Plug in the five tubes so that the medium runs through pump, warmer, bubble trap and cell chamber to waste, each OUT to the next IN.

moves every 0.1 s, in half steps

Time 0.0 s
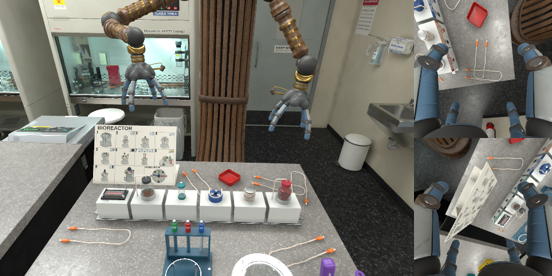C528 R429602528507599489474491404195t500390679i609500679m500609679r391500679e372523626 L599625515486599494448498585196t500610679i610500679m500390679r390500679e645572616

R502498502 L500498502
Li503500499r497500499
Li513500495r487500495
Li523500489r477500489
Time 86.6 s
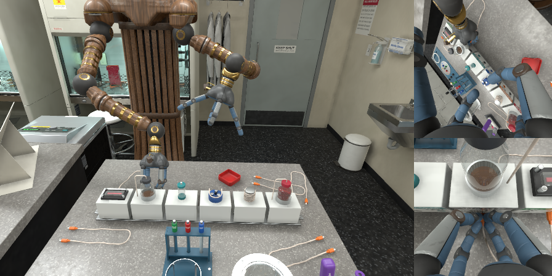C528 R443690473499583444430539559014t500483678i515500677m501517678r483499678e355587547 L506616500463588471498531595035t500527663i645500658m499473663r354500657e566581616

R498500504494500498500m499506501
R498502504490500501500m499503501r498500501
R498504506480500501500m500501500
R497506508472502500500
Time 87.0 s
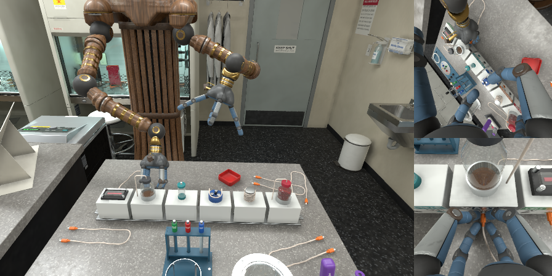C528 R443691473499578437430544556024t500479679i522500679m500522679r478500679e355589548 L506616500463588471498531595035t500527663i645500658m499473663r354500657e566581616

R497510510468502500500
R499508510468500500500
R499508508472500502500
R496506506478500501500
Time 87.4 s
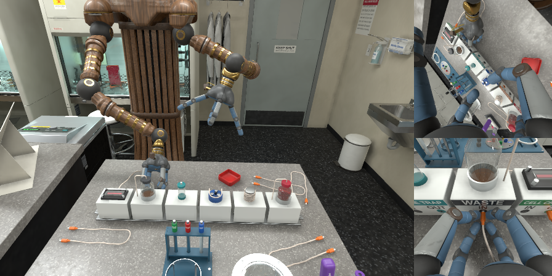C528 R443692474498562421430556545024t500479679i522500679m500522679r478500679e357595551 L506616500463588471498531595035t500527663i645500658m499473663r354500657e566581616

R498500504486500501500
hold
R498498502
hold
Rt500504500i496500500m500497500r504500500
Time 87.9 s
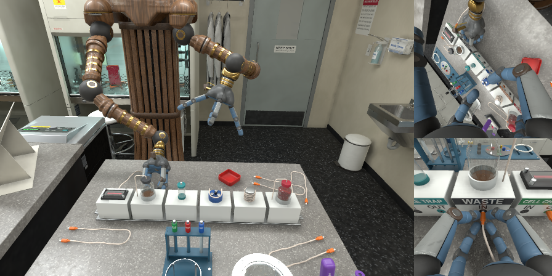C528 R443693474498557418430558541024t500479679i522500679m500522679r478500679e358596552 L506616500463588471498531595035t500527663i645500658m499473663r354500657e566581616

R498498500t500505500i494500500m500496500r505500500
Rt500505500m500496500r506500500
Rt500505500i494500499m500495500r506500499
Rt500505500i494500499m500495500r506500499
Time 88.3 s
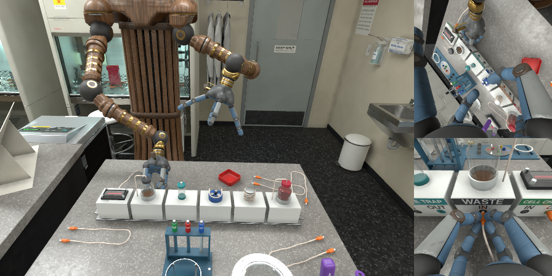C528 R443693474498557418430558541014t500484679i516500679m500518679r484500679e358596552 L506616500463588471498531595035t500527663i645500658m499473663r354500657e566581616

Rt500505500i494500500m500495500r506500500
Rt500500499i500499500m500495500r501500500
Rt500505497i492499495m500493496r508499495
Rt500511493i483499489m500484490r517499489
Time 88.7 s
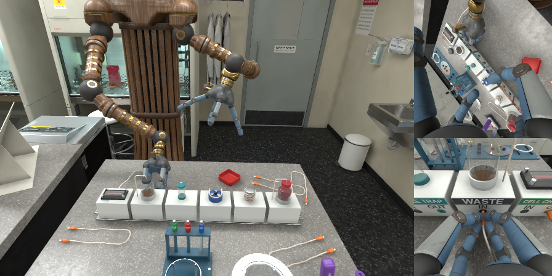C528 R443693474498557418430558541010t500486679i515500680m500515680r485500680e358596552 L506616500463588471498531595035t500527663i645500658m499473663r354500657e566581616

Rt500517490i476500484m500478485r524500484
Ri476500484m500478485r524500484
Ri477500485
hold
